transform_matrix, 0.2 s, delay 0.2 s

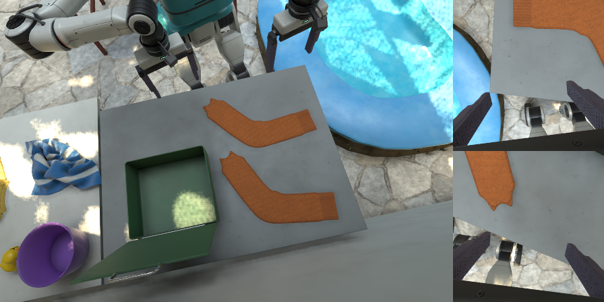R 376 -224 113, 0 0 -100, 0 -100 0, 128. L 491 123 143, 0 0 -100, 0 -100 0, 128. Base. Camera 869 -232 748, -31 7 -95, 45 89 -8
right matrix: 1.000 0.000 0.004 0.376 0.000 -1.000 -0.001 -0.224 0.004 0.001 -1.000 0.113; gripper: 0.128
left matrix: 1.000 0.000 0.004 0.491 0.000 -1.000 -0.002 0.123 0.004 0.002 -1.000 0.143; gripper: 0.128
base: 0.000 0.000 0.000

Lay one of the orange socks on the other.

right matrix: 1.000 0.000 0.000 0.378 0.000 -1.000 0.000 -0.225 0.000 0.000 -1.000 0.112
left matrix: 1.000 0.000 0.000 0.493 0.000 -1.000 -0.001 0.122 0.000 0.001 -1.000 0.142
base: 0.086 -0.006 -0.131
